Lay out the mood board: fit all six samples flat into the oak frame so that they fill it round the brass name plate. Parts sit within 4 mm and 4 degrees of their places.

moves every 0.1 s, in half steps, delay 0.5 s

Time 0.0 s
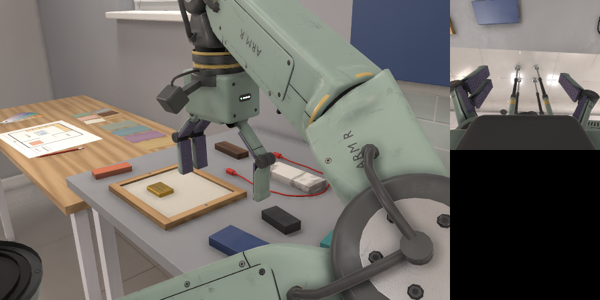C520 R496559374500600500567500426120e527541301

hold
B500501500
B501504500
B503507500
B504511499
B505515499
B506519499
B507523500
B508526499
B509529499
B510532499
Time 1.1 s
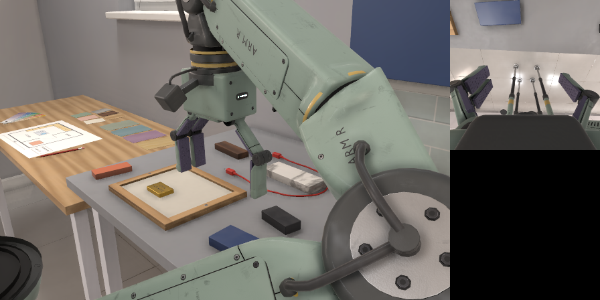C520 R495559378500600500567500426120e525541305

B511535499
B512537498
B513539498
B514542498
B514543499
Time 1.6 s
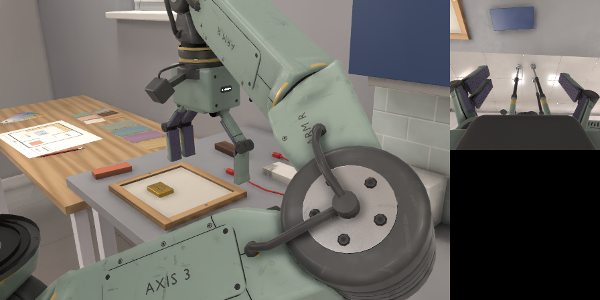C520 R490559390500600500567500425120e519541318

B514545498
B514545498
B515546498
B515547498
B515547498
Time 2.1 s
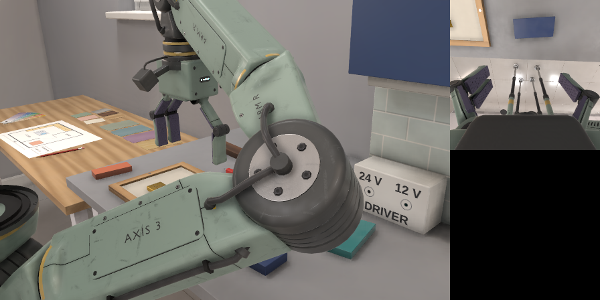C520 R482559409500600500566500425120e511541338

B514545498
B514545499
B514544499
B514543498
B513541498
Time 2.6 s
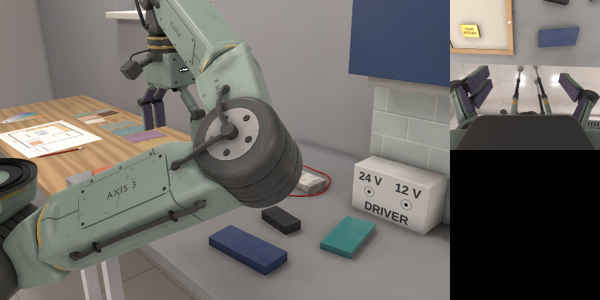C520 R472559432500600500566500425120e501541360

B513539498
B512538499
B511536499
B510533499
B510530498
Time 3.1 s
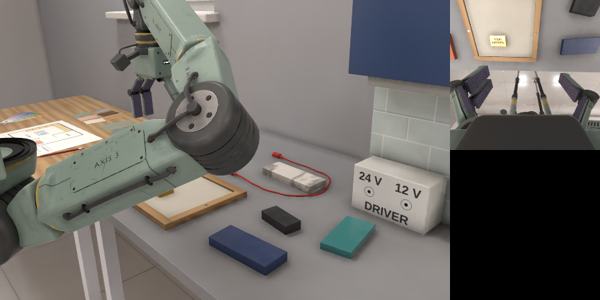C520 R463559454500600500565500424120e491541381

B509526499
B508523499
B506520499
B505517499
B504513500
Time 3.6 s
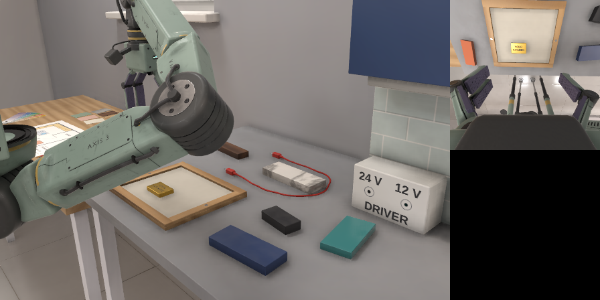C520 R456559471500600500565500424120e484541398

B503508500
B501504500
hold
hold
hold
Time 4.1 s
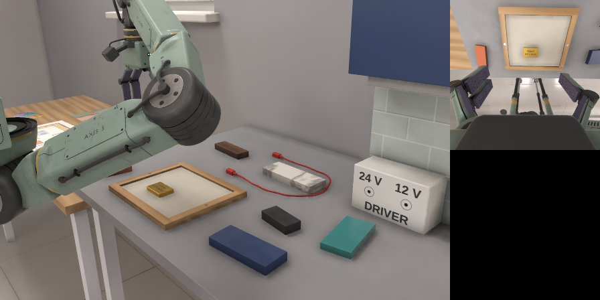C520 R452559481500600500565500424120e480541408

hold
hold
E499500
E484503
E455509
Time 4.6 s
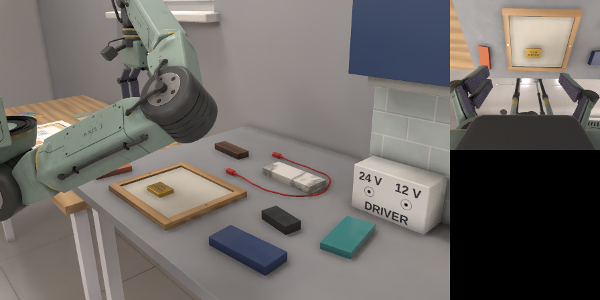C520 R451559483500600500565500424120e480541408

E421515
E395520
E386522
E396520
E426515
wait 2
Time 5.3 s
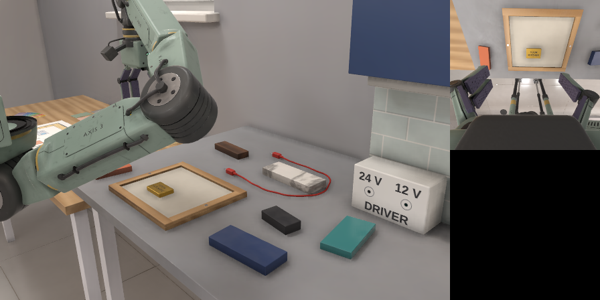C520 R451559483500600500565500424120e480541409

hold
hold
hold
hold
R502500501500500500460
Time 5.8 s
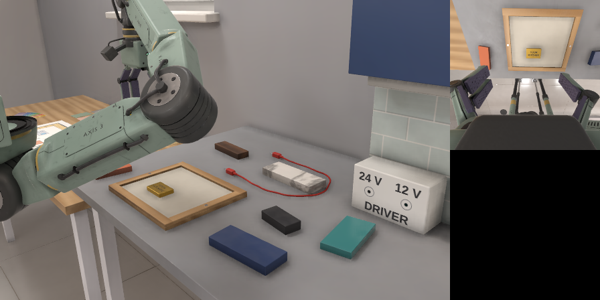C520 R451559483500600500565500424120e480541409

R507504508500502500460e496492498
R514510517500508500460e491484495
R521516528500516500460e487474495
R528520536500526500460e489476503
R534522541500532500460e495484513
R537524545501536498464
R538524548503538499500e504500527
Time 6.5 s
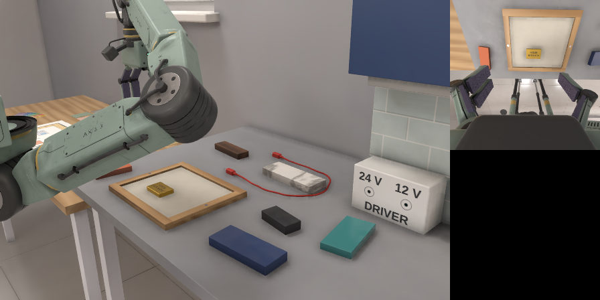C520 R452560484500600500564500423112e479539408

R538524548503538499500e508508532
R538526548500538500500
R538526548501538498500
R536526547501538498500
R536526547503538499500
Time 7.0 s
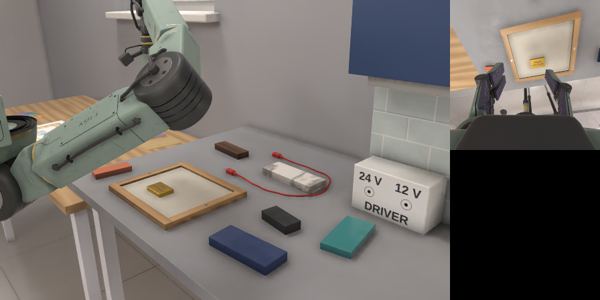C520 R460565494500600499541499409068e478536412

R538526548503538499500
R539524546501538498500
R538524548501538498500
R538526548501538498500
R536526547500538500500
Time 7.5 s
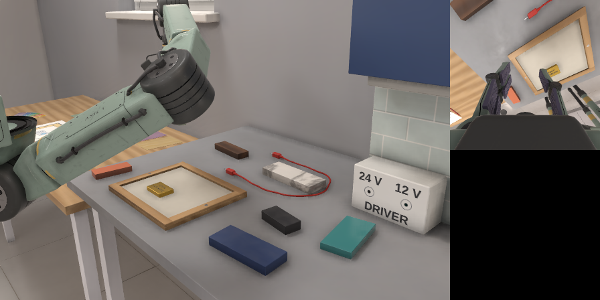C520 R471573508500600499504499400055e478536421

R536526547500538500500
R538526548503538499500
R540526549503538499500
R539526546501538498500
R537526545501538498500
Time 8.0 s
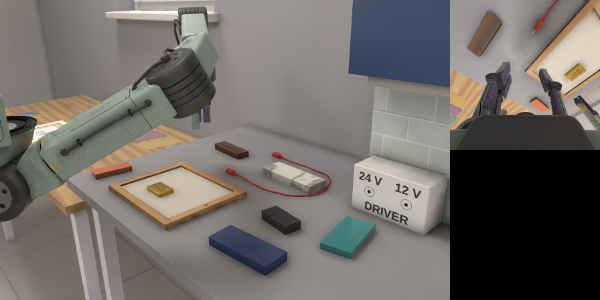C520 R480579519500600499473499404055e478537432

R534528546501538498500
R534532546501538498500
R531534540501534498500
R528536533501530498500
R516532520501518498500
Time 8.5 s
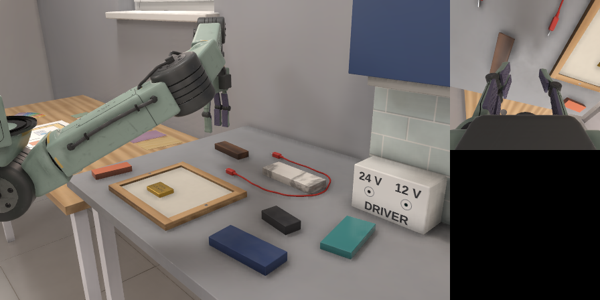C520 R491586532499600499439499421055e478540445

R508528511501510498500
R504516505
hold
R500500500502500501500
hold
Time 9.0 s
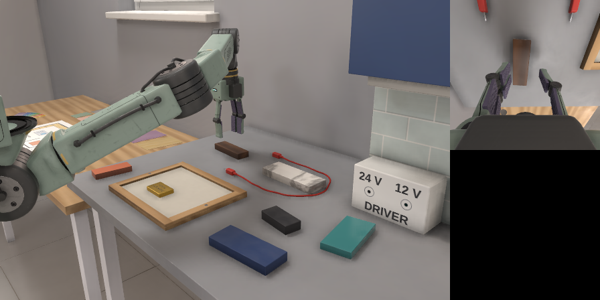C520 R498594541500600499420499440055e476546455

hold
hold
hold
hold
R497510501
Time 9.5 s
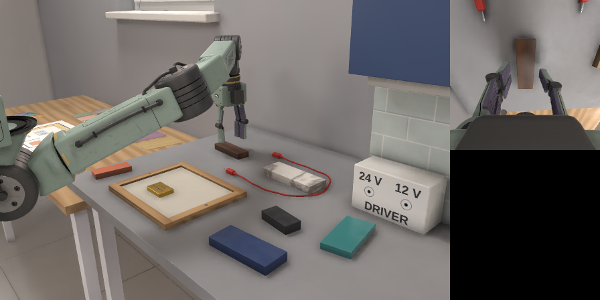C520 R499597542500600500418500443055e477547455

R497522501
R498530499
R500530500
R500520500
R500512500
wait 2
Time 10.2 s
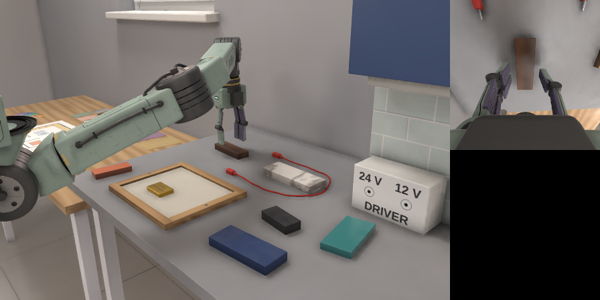C520 R499600542500600500418500443055e478548455

R500500500500500500491
hold
hold
hold
R500500500500500500482
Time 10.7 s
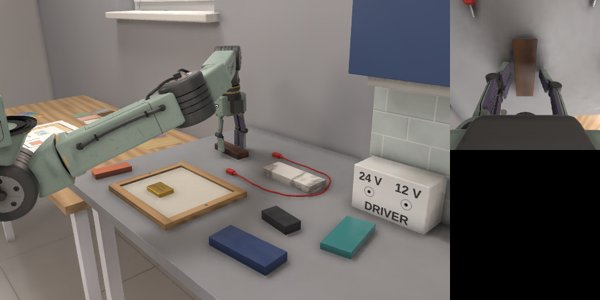C520 R499604542500600500418500443055e478550454

hold
hold
hold
hold
hold
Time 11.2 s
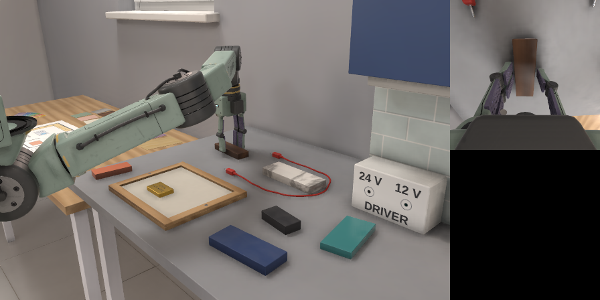C520 R499604542500600500418500443042e478550454

hold
hold
R500490500
R498476499
R494454494
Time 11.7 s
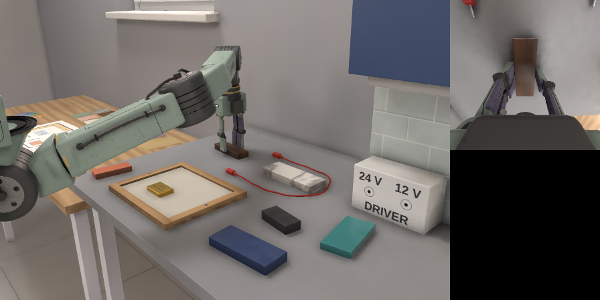C520 R499604542500600500418500443038e478550454

R488440484
R469446460500498500500
R448462436
R436480422497498501500e517488414
R433490418499496502500e516498416
R435498419
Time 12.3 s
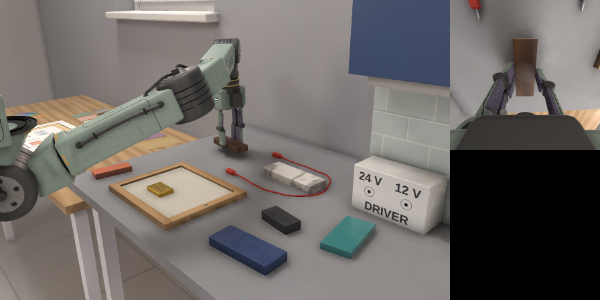C520 R497596541500600500418500443038e477546453

R432500415498498504500e509504421
R431500417496498503500e512520427
R433502418e508516431
R431500417499496502500
R433498418
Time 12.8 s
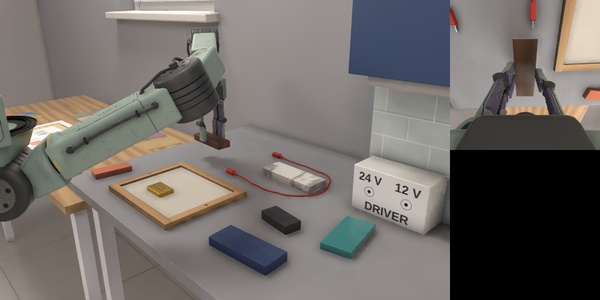C520 R480590519501600501420501440038e480541431

R431500417
R431502417498498504500
R431504417498496504500
R436506422
R441518429497498501500
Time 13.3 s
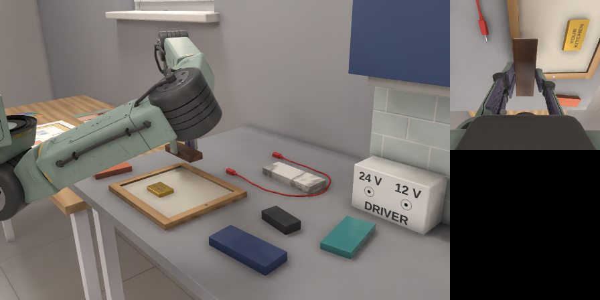C520 R464590500501600501421501438038e481542412

R451526444
R472530467
R489524487
R496514498
R498504499
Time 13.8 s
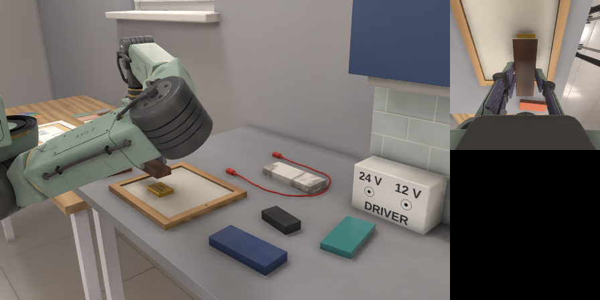C520 R448592479501600500423501437038e477543395

R500500500502498501500
R500500500
R500500500500500500500
R500500500
hold
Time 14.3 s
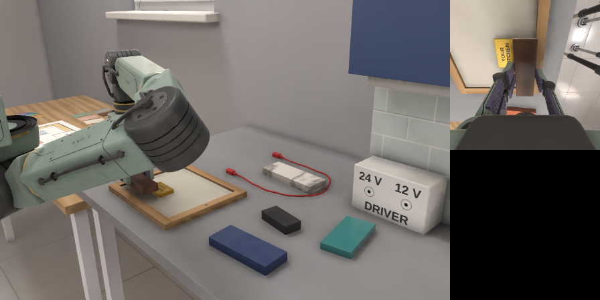C520 R444597475500600499423500437038e477545392

hold
hold
R500502500
R502506501
R502508501
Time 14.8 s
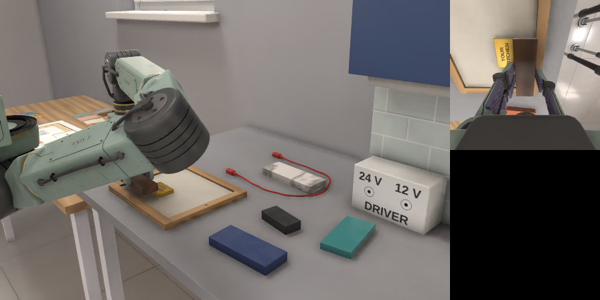C520 R444597475500600500423500436038e477546391

R500510500
R498514499
R498516499
R499512502
R499508502
R499506502
R500506500
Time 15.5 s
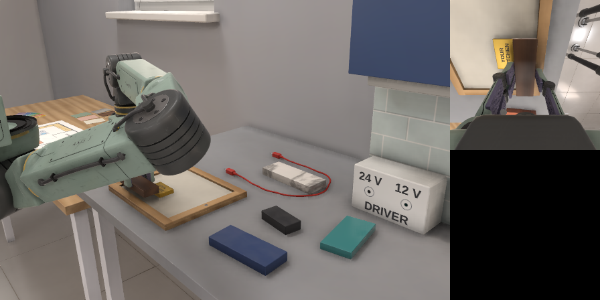C520 R444599475500600500423500436038e477547391

hold
hold
R500502500500500500510
R500502500500500500509
hold
